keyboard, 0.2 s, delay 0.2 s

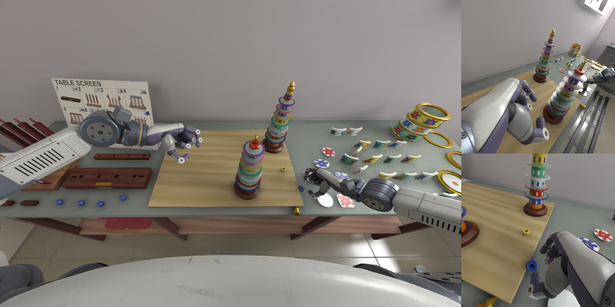R 302 571 278, -51 86 -1, -4 -2 100, 26, tips 16 18 107, 16 75 107, 6 43 74, -10 40 66, -21 39 60. L -105 359 282, 66 67 -34, -47 1 -88, 20, tips 16 -22 106, 17 -71 108, 7 -43 74, -10 -40 66, -21 -39 59. Base. Head 0 52. Camera 599, 0 79 62, 100 0 0

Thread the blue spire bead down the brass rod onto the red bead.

R> a4 f8 x7 thumb 0 3 -1 index 0 -5 1 middle 0 0 1 ring 0 1 0 little -1 0 0 L> x1
